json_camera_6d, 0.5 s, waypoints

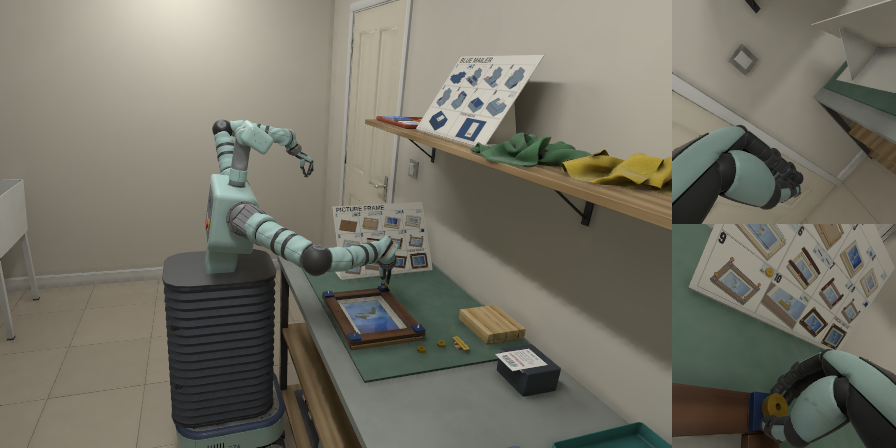R 179 223 1649, -5 95 31, 34 -28 90, 19, tips 13 24 104, 20 55 105, 5 56 105. L -142 -234 2128, -4 94 33, -96 5 -27, 0, tips 12 -36 104, 20 -41 105, 6 -43 105. Base. Camera 1635, 5 -94 -33
{"right": {"position": [0.179, 0.223, 1.649], "rotation": [-0.941, -0.153, 0.303, 0.335, -0.278, 0.900], "gripper": 0.019, "thumb": [0.013, 0.024, 0.104], "index": [0.020, 0.055, 0.105], "middle": [0.005, 0.056, 0.105]}, "left": {"position": [-0.142, -0.234, 2.128], "rotation": [0.269, 0.326, -0.906, -0.962, 0.047, -0.269], "gripper": 0.000, "thumb": [0.012, -0.036, 0.104], "index": [0.020, -0.041, 0.105], "middle": [0.006, -0.043, 0.105]}, "base": [0.000, 0.000, 0.000]}

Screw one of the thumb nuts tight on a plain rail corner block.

{"right": {"position": [0.179, 0.222, 1.650], "rotation": [-0.180, -0.329, 0.927, 0.982, -0.003, 0.190], "gripper": 0.004, "thumb": [0.014, 0.033, 0.102], "index": [0.019, 0.051, 0.104], "middle": [0.005, 0.052, 0.104]}, "left": {"position": [-0.141, -0.234, 2.128], "rotation": [0.269, 0.326, -0.906, -0.962, 0.047, -0.269], "gripper": 0.000, "thumb": [0.012, -0.039, 0.103], "index": [0.019, -0.040, 0.105], "middle": [0.006, -0.041, 0.104]}, "base": [0.000, 0.000, 0.000]}
